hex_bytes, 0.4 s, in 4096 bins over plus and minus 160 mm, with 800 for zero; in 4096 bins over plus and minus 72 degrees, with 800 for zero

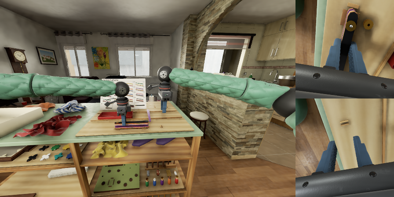R 95 237 554, 0 100 0, -8 0 100, 32. L -144 317 537, 0 100 0, -8 0 100, 16. Camera 371, 0 29 96, 100 0 0

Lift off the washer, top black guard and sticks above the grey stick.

800800800800800800B557FE804860800800800B7E
